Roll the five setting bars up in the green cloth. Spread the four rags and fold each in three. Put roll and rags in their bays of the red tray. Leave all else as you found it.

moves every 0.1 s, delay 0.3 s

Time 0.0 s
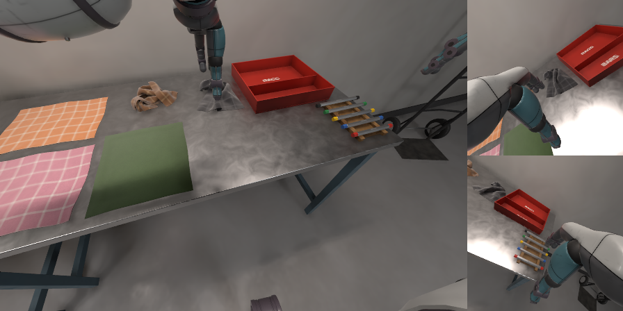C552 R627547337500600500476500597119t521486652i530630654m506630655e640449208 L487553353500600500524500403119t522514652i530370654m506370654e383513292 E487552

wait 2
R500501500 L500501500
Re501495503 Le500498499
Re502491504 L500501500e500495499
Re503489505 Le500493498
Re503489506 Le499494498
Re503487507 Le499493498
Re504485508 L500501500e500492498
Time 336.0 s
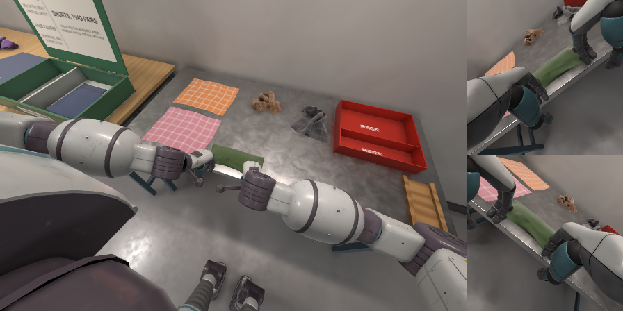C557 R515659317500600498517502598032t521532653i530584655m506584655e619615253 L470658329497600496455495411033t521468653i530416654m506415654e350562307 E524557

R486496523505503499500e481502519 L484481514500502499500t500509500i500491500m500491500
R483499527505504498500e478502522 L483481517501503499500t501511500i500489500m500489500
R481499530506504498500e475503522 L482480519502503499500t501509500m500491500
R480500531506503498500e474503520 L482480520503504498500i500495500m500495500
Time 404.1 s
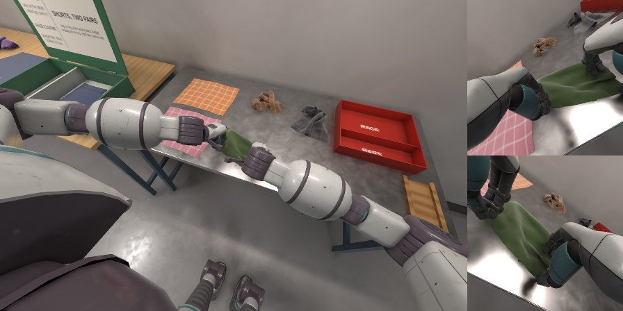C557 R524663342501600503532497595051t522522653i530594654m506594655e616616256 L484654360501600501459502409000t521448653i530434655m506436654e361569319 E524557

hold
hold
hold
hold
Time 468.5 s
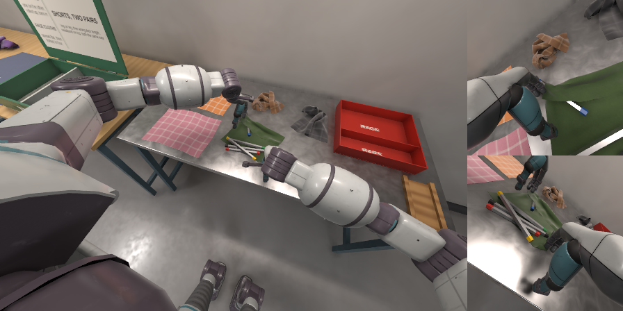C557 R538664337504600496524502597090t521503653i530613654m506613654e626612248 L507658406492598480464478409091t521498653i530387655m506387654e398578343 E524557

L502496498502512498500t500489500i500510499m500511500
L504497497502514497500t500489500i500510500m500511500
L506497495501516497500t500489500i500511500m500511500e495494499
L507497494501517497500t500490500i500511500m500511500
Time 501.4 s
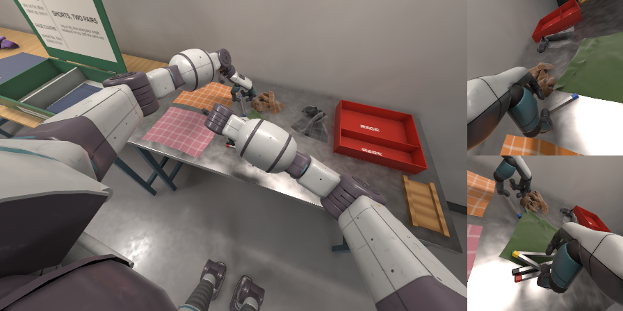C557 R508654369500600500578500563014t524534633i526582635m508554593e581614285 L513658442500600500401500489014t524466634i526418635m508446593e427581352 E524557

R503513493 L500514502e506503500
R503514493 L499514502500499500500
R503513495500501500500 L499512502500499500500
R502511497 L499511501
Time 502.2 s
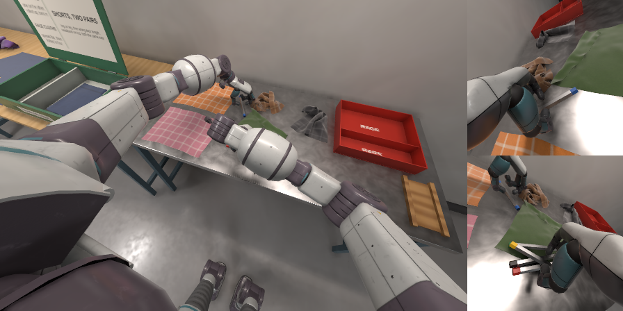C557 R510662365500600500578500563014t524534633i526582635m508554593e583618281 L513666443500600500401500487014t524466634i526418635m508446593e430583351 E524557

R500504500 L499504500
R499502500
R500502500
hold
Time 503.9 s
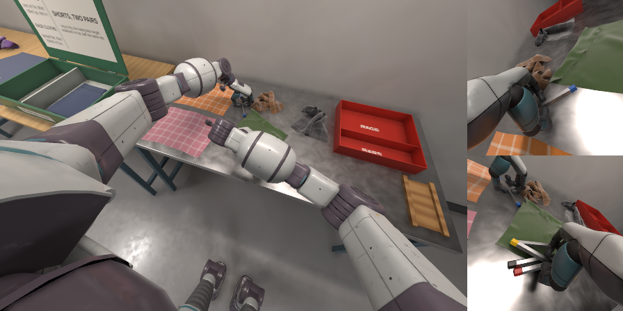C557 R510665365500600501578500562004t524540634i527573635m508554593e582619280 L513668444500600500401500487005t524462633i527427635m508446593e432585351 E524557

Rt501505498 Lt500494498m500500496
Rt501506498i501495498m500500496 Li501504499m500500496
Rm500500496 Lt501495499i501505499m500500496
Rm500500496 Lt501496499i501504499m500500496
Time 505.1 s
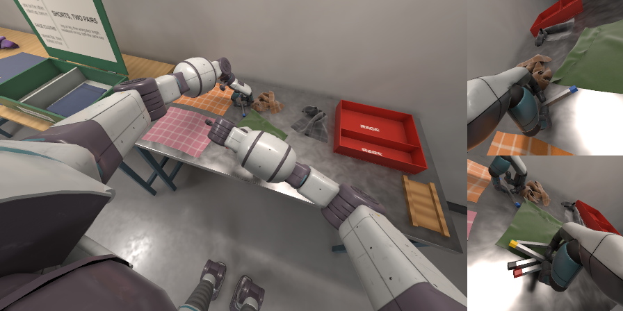C557 R510664365500600500578500563001t524542633i527571635m509554582e582619280 L513667443500600500401500487001t524459633i527429635m508446583e431585351 E524557

R500491500i501495499m500500498 L501491500i501505498m500499498
R500491500t501505498i501495498m500501497 L500491500t500495499m500499497
R500494500i501494497m500500497 L500494500t500494498i500506497m500499497
Rt501506498i501494497
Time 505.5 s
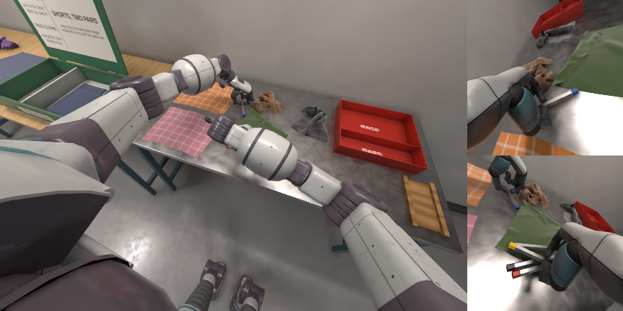C557 R510661365500600500578500563001t524542633i527571635m509555583e583617281 L513664444500600500401500487001t524459633i528429635m508446583e430583351 E524557

Rm500500498 Lm500500498
Rt500506498 L499500500
R500499500
hold
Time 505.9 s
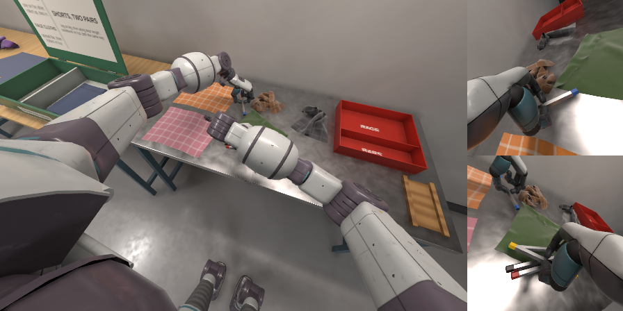C557 R510659365500600500578500563001t524542633i527571635m509555580e583617281 L513662444500600500401500487001t524458633i527430635m508444580e429582352 E524557

R500499500
R501497501
R503495502
R505494504
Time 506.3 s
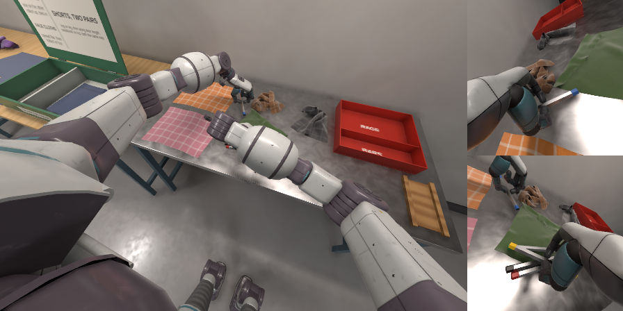C557 R510658365500600500578500563000t524542633i527571636m509556579e583616281 L513662444500600500401500487001t524458633i527430635m509444579e429582352 E524557

R506495505
R508497507
R511500509500499500500
R515501513500498500500e511492502
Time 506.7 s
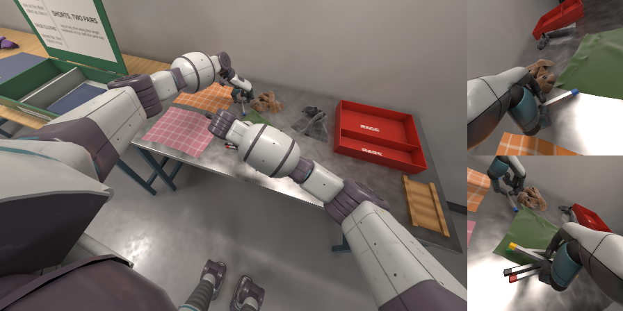C557 R512657366500600500578500562000t524542633i527571636m509556579e584616282 L513662444500600500401500487001t524458633i527430635m509444579e429582352 E524557

R519501517500497500500
R523501520500497500500
R524503520500496500500
R524502522501496500500
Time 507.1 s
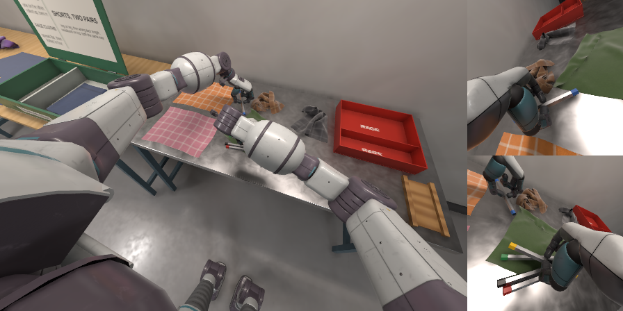C557 R516656370500600500577500564000t524542633i527571636m509556579e586614282 L513662443500600500401500487001t524458633i527430635m509444579e429582352 E524557

R524502522501496500500e514490501
R524503522500496500500e513490501
R523504520500496500500e511492500
R520504518501497501500e509494499
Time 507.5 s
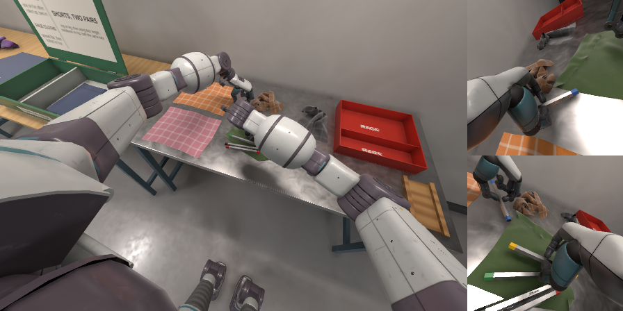C557 R525657379500600500574500568000t524542633i527571636m509556579e591610283 L513662443500600500401500487001t524458633i527430635m509444579e429582352 E524557

R517504515501497501500
R513504511
R509504507501499500500
R504506504
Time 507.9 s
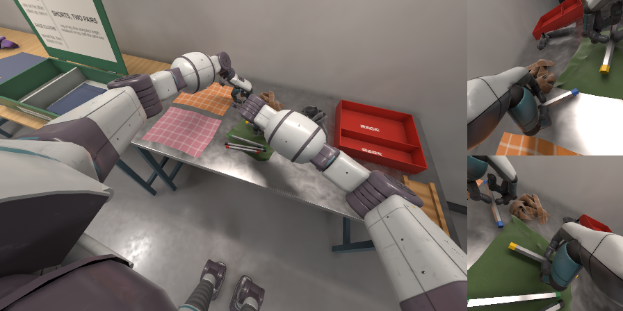C557 R536659388500600500570500572000t524542633i527571636m509556579e596607283 L513662444500600500401500487001t524458633i527430635m509444579e429582352 E524557

R502507502
R500509501
R501510501
R501512500
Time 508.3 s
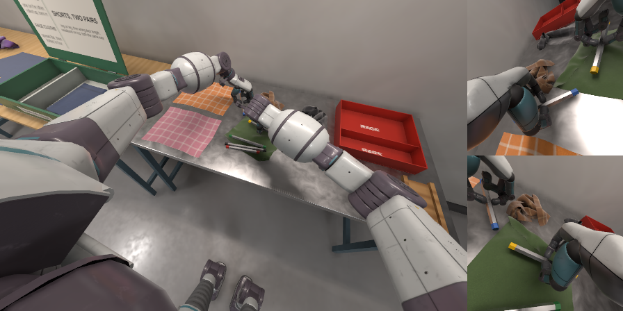C557 R539661391500600500569500573000t524542633i527571636m509556579e597606283 L513662444500600500401500487001t524458633i527430635m509444579e429582352 E524557

R501511500
R500508500
R500505501
R500503500
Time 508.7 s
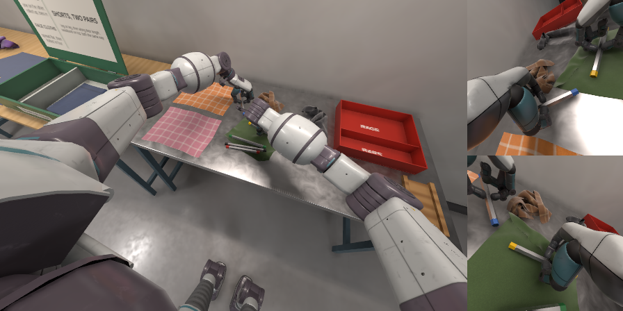C557 R539666391500600500569500573000t524542633i527571636m509556579e596608282 L513662444500600500401500487001t524458633i527430635m509444579e429582352 E524557

hold
hold
Rt500505498
R500501500t500502499i500497498
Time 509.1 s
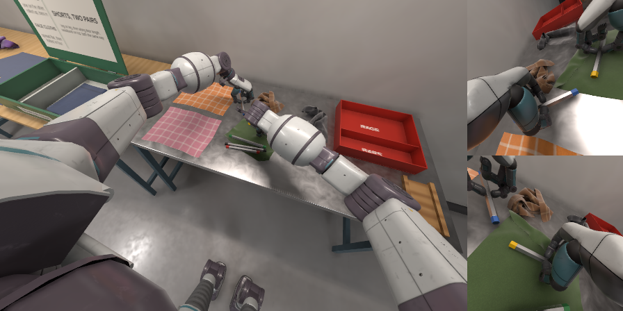C557 R539668392500600501569500573000t524543633i527571636m509556579e595609282 L513662444500600500401500487001t524458633i527430635m509444579e429582352 E524557

Rt500499500i500500501
Ri500501500
Rt500499500
Rt500499500i500502500
Rt500498500i499502500
Rt500494501i499507500m500500502
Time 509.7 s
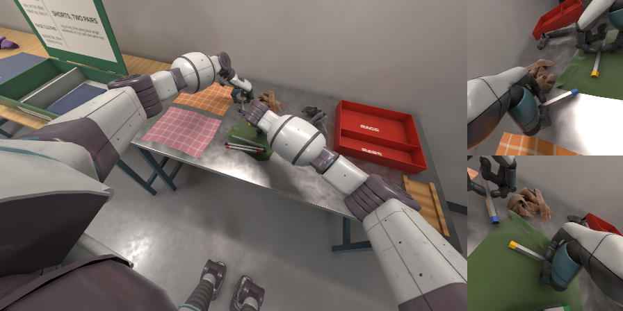C557 R539668392500600501569500573001t524542633i527571636m509556579e595609282 L513662444500600500401500487001t524458633i527430635m509444579e429582352 E524557

Rt501490500i499510499m500499507
Rt501491501m500500507
Rt500497500m500500507
Rm500500507
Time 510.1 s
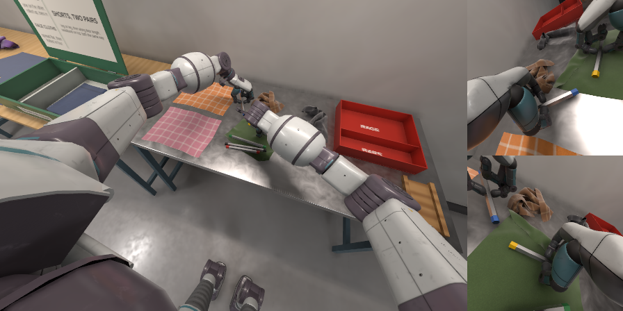C557 R539668392500600501569500573004t524540633i527573636m509556579e595609282 L513662444500600500401500487001t524458633i527430635m509444579e429582352 E524557

Rm500499506
Rm500499505
hold
Rm500500501
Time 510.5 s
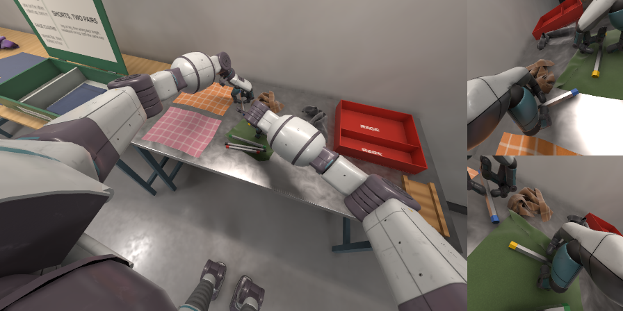C557 R539668392500600501569500573016t524532634i526583635m509555588e595609282 L513662444500600500401500487001t524458633i527430635m509444579e429582352 E524557

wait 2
R500497500
R500493500e503494503
R500488500
R500484500
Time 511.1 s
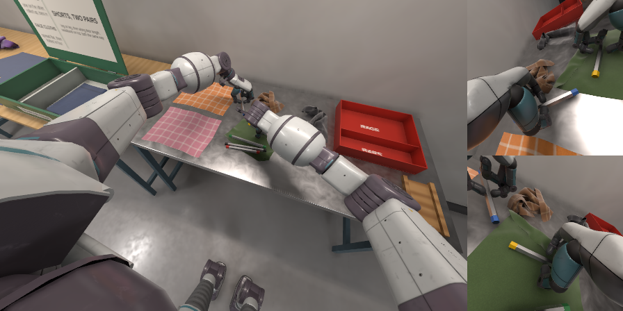C557 R539668392500600501569500573015t524533634i526583635m509554593e595609282 L513662444500600500401500487001t524458633i527430635m509444579e429582352 E524557

R500484500
R500485500
R502489498499499500500
R505491496
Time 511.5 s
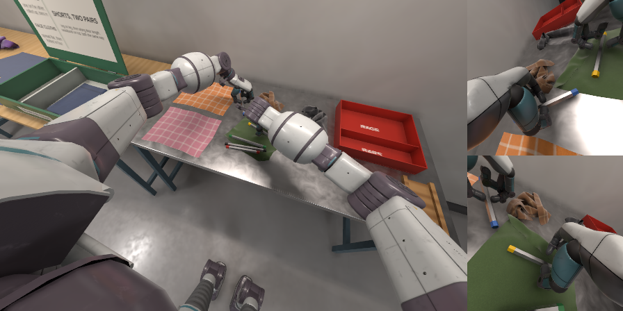C557 R539664392500600501569500573015t524533634i526583635m509554593e597607283 L513662444500600500401500487001t524458633i527430635m509444579e429582352 E524557

R510493492500497500500
R515493487500495500500
R522495482500494500500e530495482
R526495478500493500500e535494478
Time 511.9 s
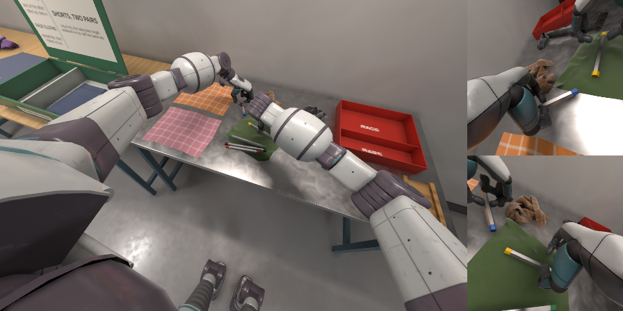C557 R541658390500600500568500574015t524533634i526583635m509554593e599606283 L513662444500600500401500487001t524458633i527430635m509444579e429582352 E524557

R530495474500492500500e538494472
R532495472499491500500e540494467
R535495471499490500500e541491464
R536496469499489501500e541489460
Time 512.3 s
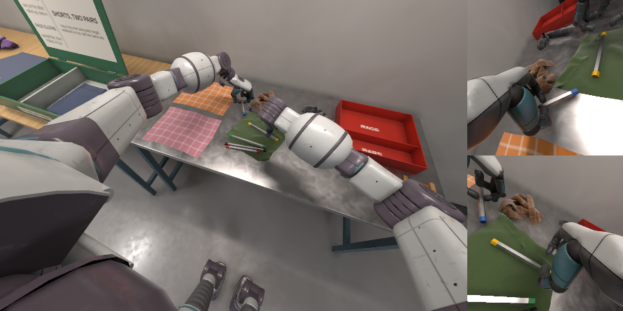C557 R550656383501600501560499580015t524533634i526583635m509554593e610604275 L513662443500600500401500487001t524458633i527430635m509444579e429582352 E524557

R536496469499489501500e539488458
R536496469500490501500e537486458
R534497470500490501500
R533497472499491500500
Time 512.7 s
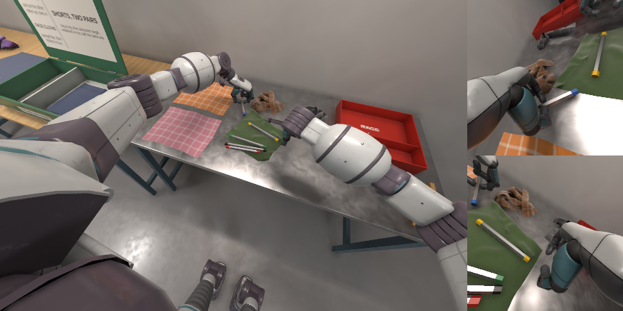C557 R564654370500600501548499588015t524533634i526583635m509554593e627601261 L513662443500600500401500487001t524458633i527430635m509444579e429582352 E524557

R529497475499492500500
R526498478499493501500
R521499482499494501500e517486474
R516499487500495500500e513487481
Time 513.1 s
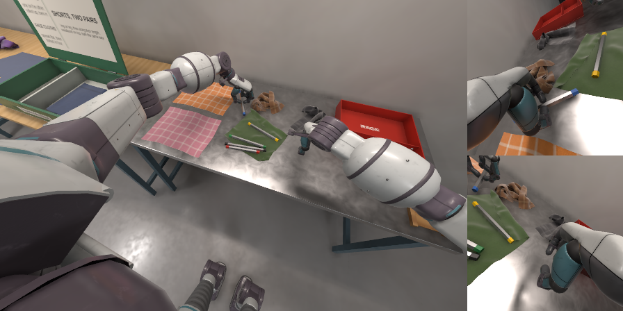C557 R578652358501600501535499594015t524533634i526583635m509554593e641595244 L513661444500600500401500487001t524458633i527430635m509444579e429582352 E524557

R509499492500497500500
hold
hold
hold
